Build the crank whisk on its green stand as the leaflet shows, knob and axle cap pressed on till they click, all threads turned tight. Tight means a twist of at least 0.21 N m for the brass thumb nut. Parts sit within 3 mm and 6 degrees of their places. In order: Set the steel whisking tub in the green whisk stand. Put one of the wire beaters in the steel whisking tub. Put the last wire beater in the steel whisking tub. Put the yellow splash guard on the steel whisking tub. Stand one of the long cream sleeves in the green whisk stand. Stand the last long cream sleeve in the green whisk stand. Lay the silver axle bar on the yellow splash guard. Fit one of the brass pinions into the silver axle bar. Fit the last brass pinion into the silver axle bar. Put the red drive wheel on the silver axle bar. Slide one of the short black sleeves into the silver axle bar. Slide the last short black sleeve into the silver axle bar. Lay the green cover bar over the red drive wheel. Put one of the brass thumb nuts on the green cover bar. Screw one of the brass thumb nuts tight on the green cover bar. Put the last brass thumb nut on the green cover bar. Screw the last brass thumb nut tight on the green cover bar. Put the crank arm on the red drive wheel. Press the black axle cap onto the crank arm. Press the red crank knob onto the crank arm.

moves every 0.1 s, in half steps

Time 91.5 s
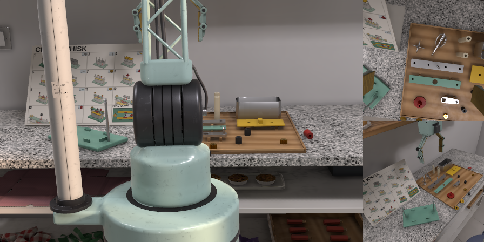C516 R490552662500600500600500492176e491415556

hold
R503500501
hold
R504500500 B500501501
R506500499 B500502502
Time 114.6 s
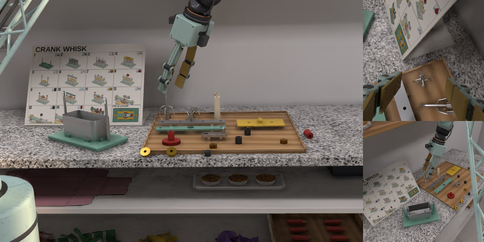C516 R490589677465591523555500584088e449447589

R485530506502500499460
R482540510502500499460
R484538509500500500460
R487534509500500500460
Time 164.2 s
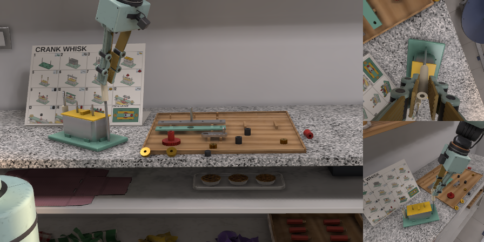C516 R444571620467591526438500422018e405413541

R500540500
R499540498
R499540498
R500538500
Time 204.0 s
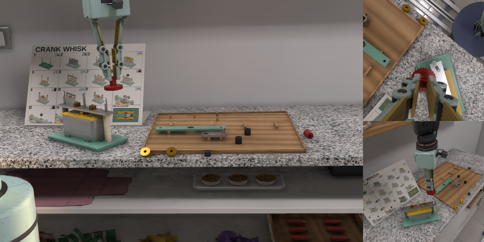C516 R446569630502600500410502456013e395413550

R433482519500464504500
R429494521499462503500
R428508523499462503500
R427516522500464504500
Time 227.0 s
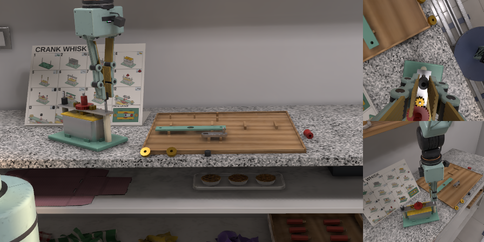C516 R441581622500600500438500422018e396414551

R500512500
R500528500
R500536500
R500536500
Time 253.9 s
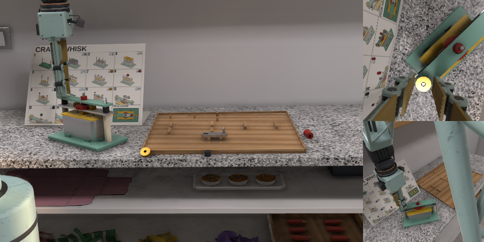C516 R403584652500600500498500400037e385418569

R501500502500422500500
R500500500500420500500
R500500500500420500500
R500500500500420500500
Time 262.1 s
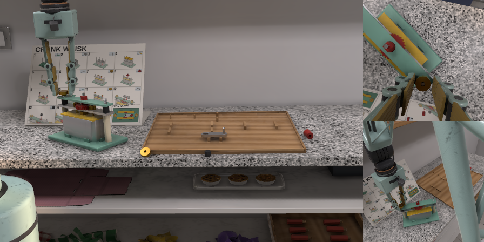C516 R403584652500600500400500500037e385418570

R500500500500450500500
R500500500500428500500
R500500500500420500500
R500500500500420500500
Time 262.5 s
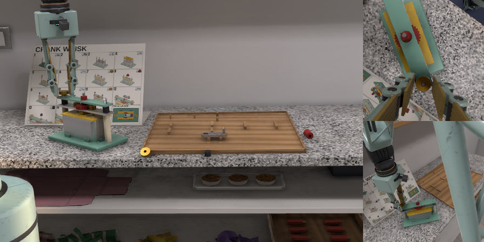C516 R403584652500600500411500454037e385418569

R500500500500422500500
R500500500500420500500
R500500500498420501500
R500500500498422501500
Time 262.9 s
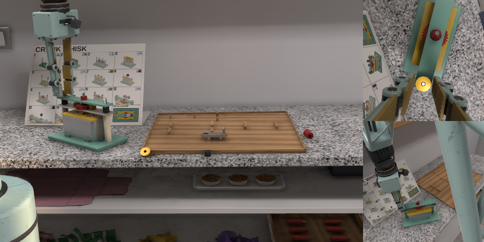C516 R403584652500600500453500412037e385418569

R500500500500422500500
R500500500500420500500
R500500500500420500500
R500500500500422500500
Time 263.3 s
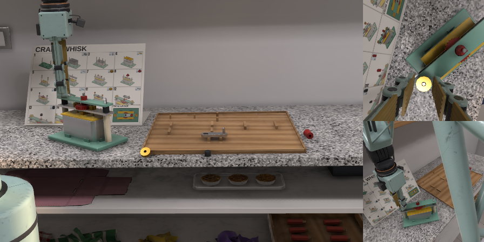C516 R403585653500600500512500401037e385418570

R499498498500422500500
R500500500500422500500
R501502502500420500500
R500500500500420500500
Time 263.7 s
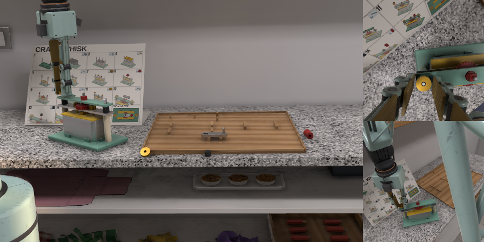C516 R403584652500600500566500425037e385418569

R500500500500422500500
R500500500500422500500
R500500500500422500500
R500500500500420500500
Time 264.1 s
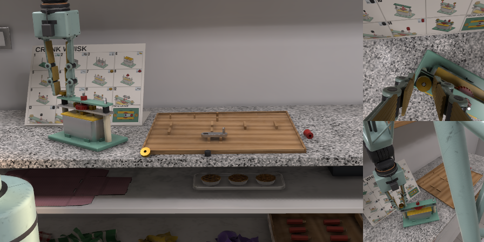C516 R403585652500600500597500475037e385418569

R500500500500420500500
R500500500500422500500
R500500500500422500500
R500500500500420500500
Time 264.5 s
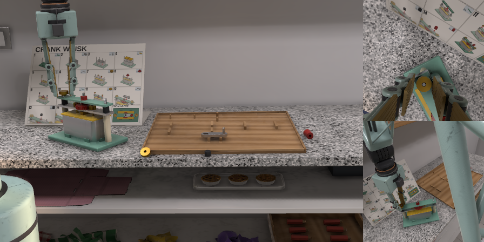C516 R403584652500600500594500535037e385418569

R500500500500420500500
R500500500500422500500
R500500500500422500500
R500500500500422500500
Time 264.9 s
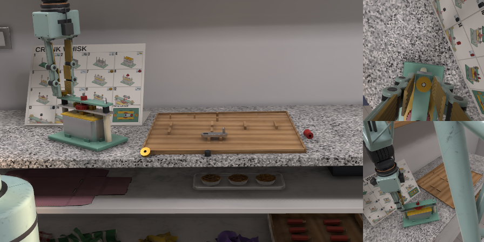C516 R403585652500600500557500582037e385418570

R500500500500422500500
R500500500500420500500
R500500500500420500500
R500500500500422500500
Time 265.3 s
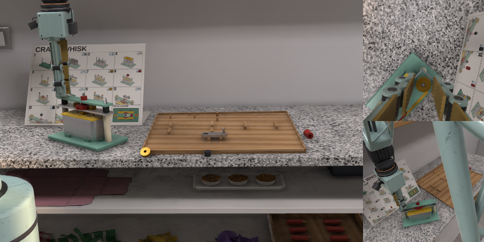C516 R403585652500600500500500600037e385418570

R500500500500422500500
R500500500500420500500
R500498500500422500500
R500500500500430500500
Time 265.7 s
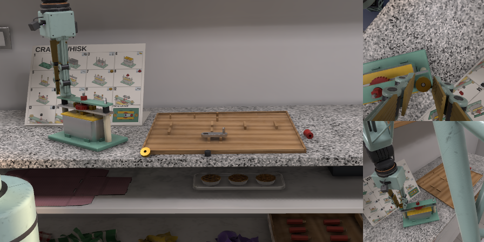C516 R403584652500600500444500583037e385418570

R500500500500458500500
R500500500500486500500
hold
hold
R502500499500500500463
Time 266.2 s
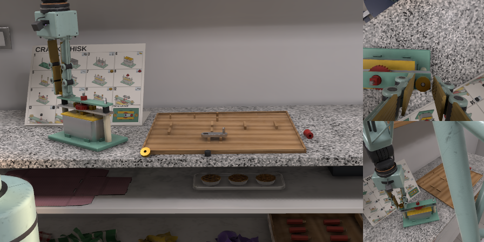C516 R403584652500600500429500570037e385418570

hold
R500500500
hold
hold
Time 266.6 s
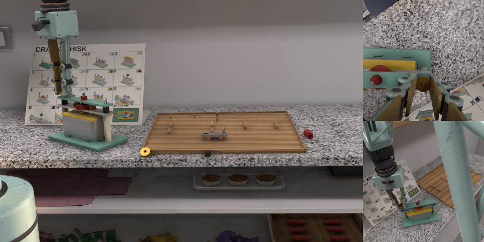C516 R403584652500600500429500570026e385418570

hold
R500500500500508500500
R500500500500538500500
R500500500500566500500
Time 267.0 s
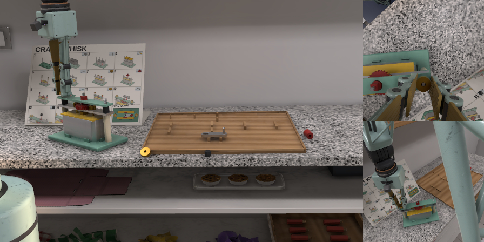C516 R403584652500600500444500583026e385418570

R500500500500578500500
R500500500500580500500
R500500500500580500500
R500500500500578500500
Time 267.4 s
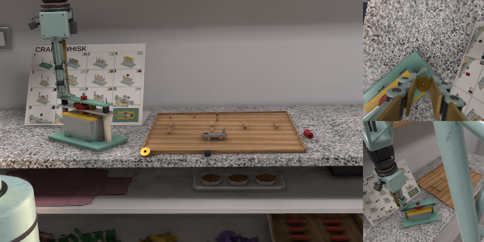C516 R403584652500600500501500600026e385418570

R500500500500578500500
R500500500500580500500
R500500500500580500500
R500500500500580500500
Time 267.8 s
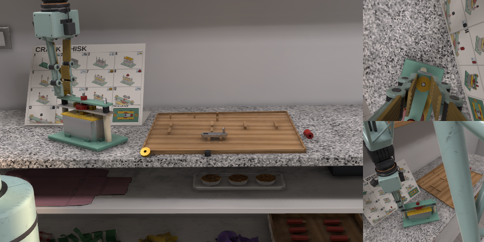C516 R403584652500600500557500582026e385418570

R500500500500580500500
R500500500500578500500
R500500500500578500500
R500500500500580500500
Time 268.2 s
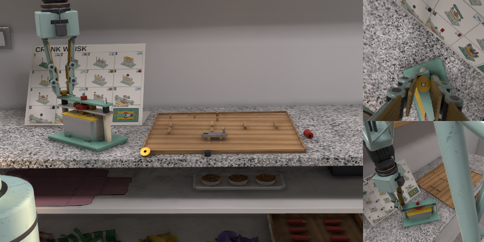C516 R403584653500600500591500542026e385418570

R500500500500580500500
R500500500500578500500
R500500500500578500500
R500500500500580500500
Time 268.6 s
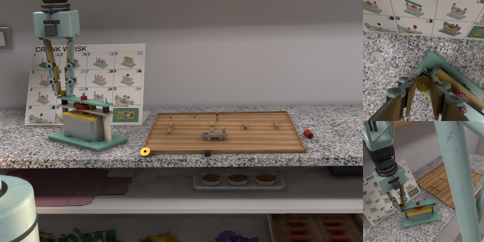C516 R403585653500600500599500483026e385418570

R500500500500580500500
R500500500500578500500
R500500500500578500500
R498500501500580500500
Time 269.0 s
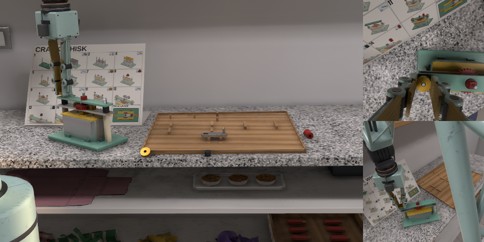C516 R403585652500600500566500425026e385418569

R498500501500580500500
R498498501500578500500
R500498500500578500500
R500498500500580500500
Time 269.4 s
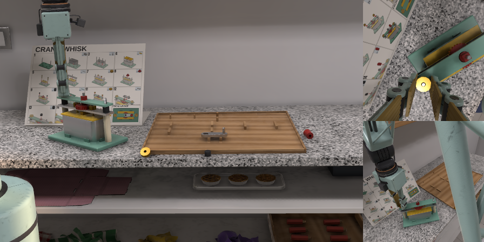C516 R403585652500600500512500401026e385418569

R498498501500580500500
R498498501500580500500
R498498501500580500500
R498498501500578500500
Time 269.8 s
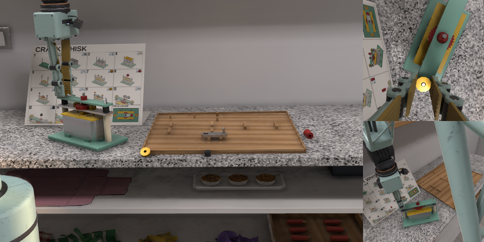C516 R403585652500600500459500409026e385418569

R498498501500578500500
R498498501500580500500
R498498501500580500500
R498498501500578500500
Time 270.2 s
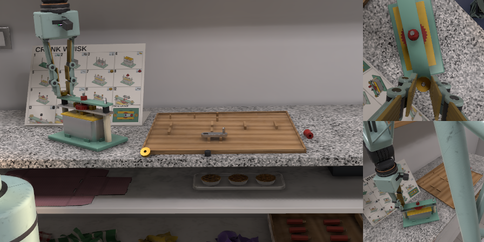C516 R403585652500600500411500454026e385418569

R498498501500578500500
R498498501500578500500
R498498501500556500500
R500498500500524500500
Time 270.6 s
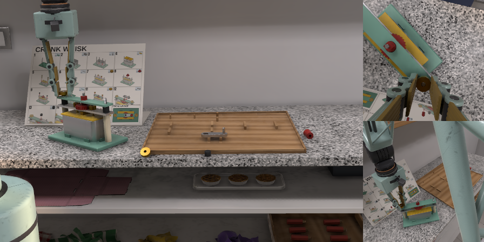C516 R403585652500600500400500500026e385418570

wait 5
R498496501
hold
hold
R500496500500500500510
hold
hold
hold
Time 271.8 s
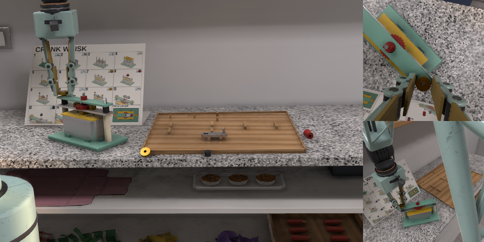C516 R403584652500600500400500500037e385418569

hold
hold
R500500500500490500500
R500500500500460500500
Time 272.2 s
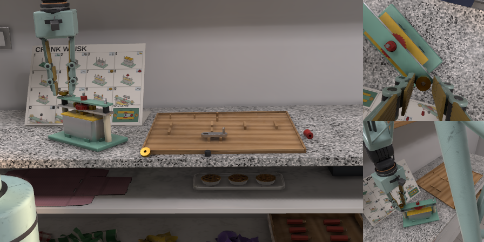C516 R403584652500600500400500494037e385418569

R500500500500432500500
R500500500500420500500
R500500500500420500500
R500500500500422500500
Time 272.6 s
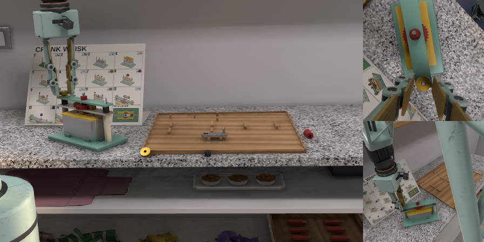C516 R403584652500600500416500445037e385418569

R500500500500422500500
R500500500500420500500
R500500500498420501500
R500500500498420501500
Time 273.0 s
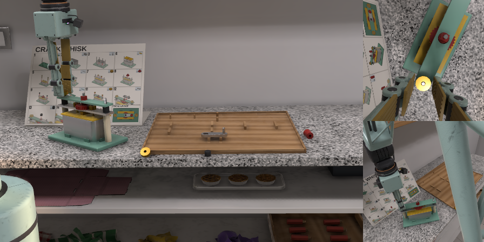C516 R403584652500600500470500405037e385418569

R500500500500422500500
R500500500500422500500
R500500500500420500500
R500500500500420500500
